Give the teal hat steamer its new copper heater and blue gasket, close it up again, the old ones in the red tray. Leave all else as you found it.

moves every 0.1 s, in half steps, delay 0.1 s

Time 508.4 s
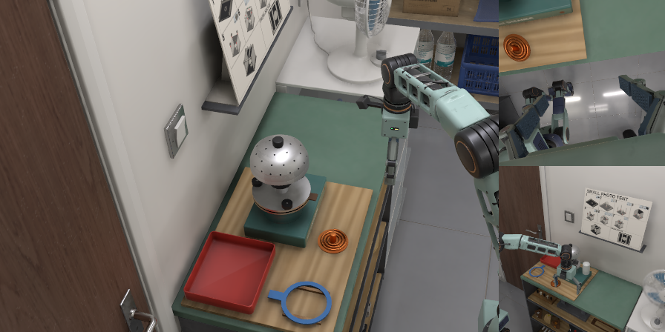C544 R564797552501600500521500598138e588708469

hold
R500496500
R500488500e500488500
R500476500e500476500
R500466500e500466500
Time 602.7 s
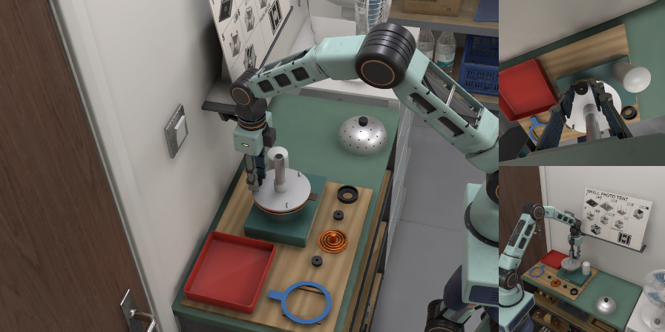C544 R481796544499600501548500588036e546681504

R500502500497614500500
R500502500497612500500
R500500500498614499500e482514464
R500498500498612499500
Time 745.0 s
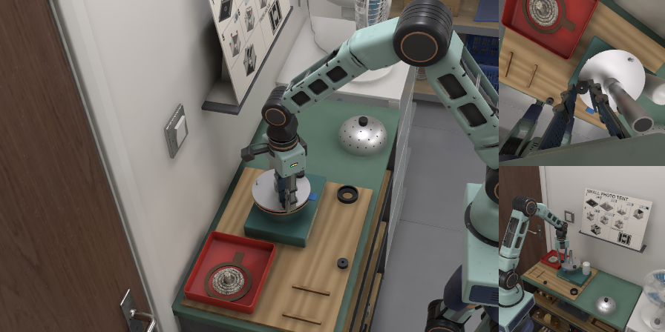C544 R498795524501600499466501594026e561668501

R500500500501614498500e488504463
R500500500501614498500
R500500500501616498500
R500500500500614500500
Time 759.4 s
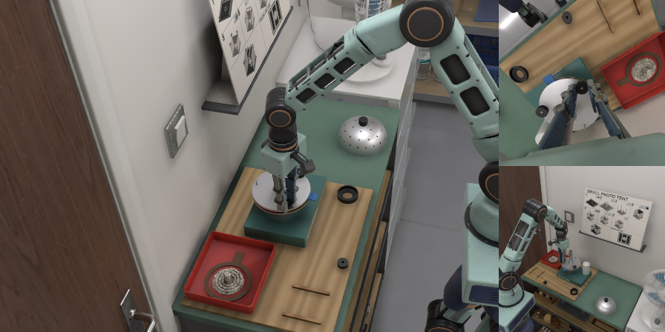C544 R498795524500600500433500426024e566670516

R500500500500614500500e488494463
R500500500500616500500
R500500500500616500500
R500500500500614500500
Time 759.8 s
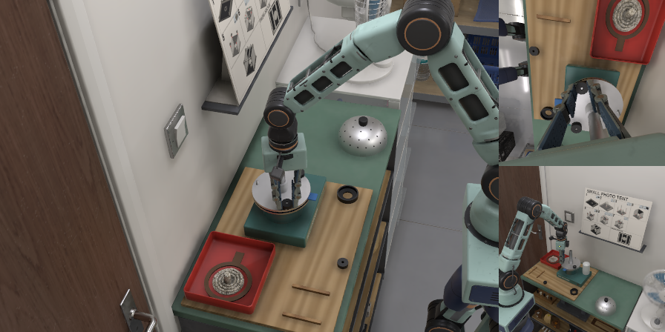C544 R498795524500600500400500504024e564668509

R500500500500614500500
R500500500500614500500
R500500500500614500500
R500500500500614500500
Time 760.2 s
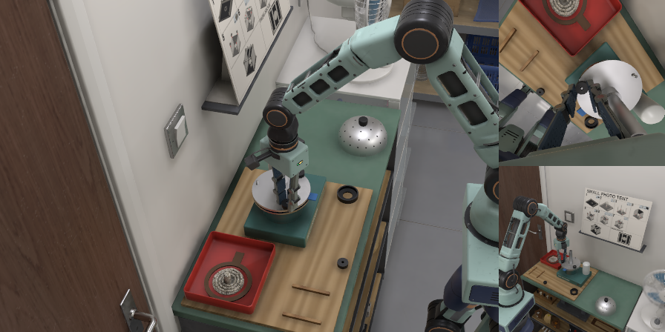C544 R499795524500600500439500579024e562668503

R500500500498614499500
R500500500498616499500
R500500500498616499500
R500500500498616499500
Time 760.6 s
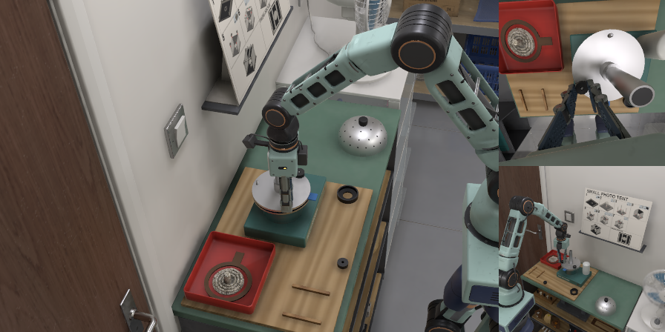C544 R499795524500600500521500598024e560668497

R500500500498616499500e485508463
R500500500498616499500
R500500500500616500500
R500500500500614500500
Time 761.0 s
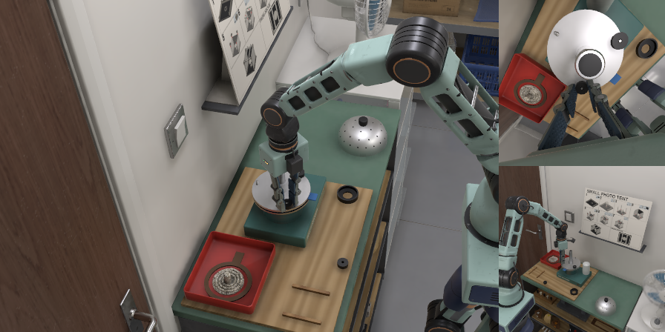C544 R499795524501600500584500555024e557670489

R500500500500616500500
R500500500501616498500
R500500500500614497500
R500500500498616499500
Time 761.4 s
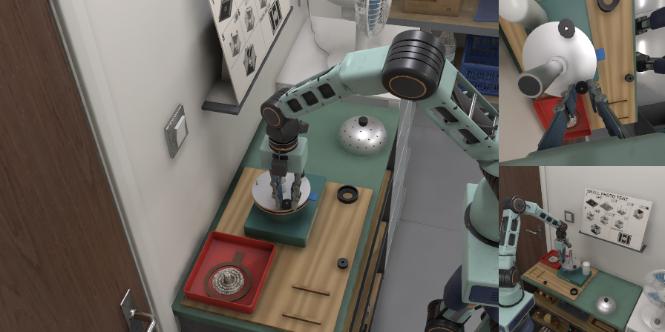C544 R499795524501600500592499461024e554672482

R500500500498616499500
R500500500500616497500
R500500500500616497500
R500500500500616497500e480526457
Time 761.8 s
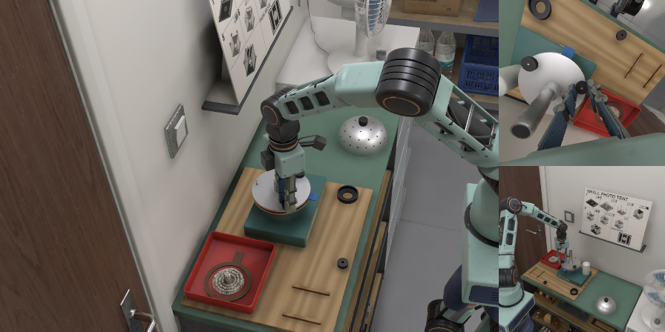C544 R498795524500600499529499404024e551675475

R500500500501612498500
R500500500501598498500
R500500500500580500500
R500500500500562500500
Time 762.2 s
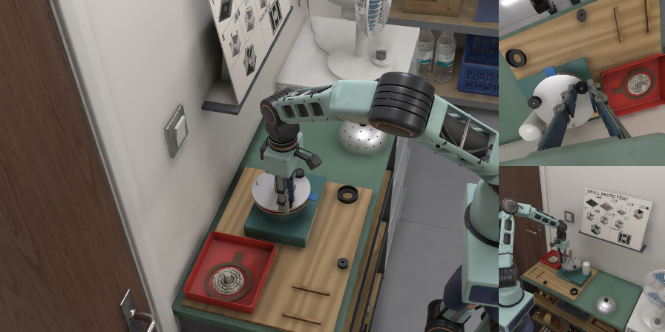C544 R498795525500600500456500410024e548680468

R501500498500544500500
R501500498500526500500
hold
hold
